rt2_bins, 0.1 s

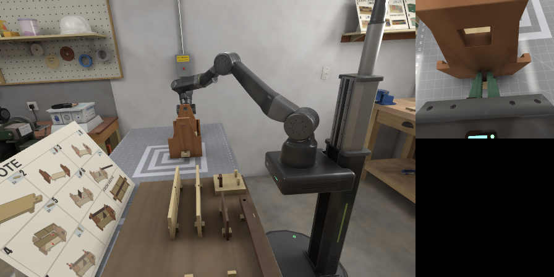R 566 -341 66, 0 63 -78, 100 1 1, 9. Base. Camera 479 835 453, -2 -93 -38, -100 4 -5

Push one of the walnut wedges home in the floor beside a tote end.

0 128 128 130 128 128 128 255 128 128 128
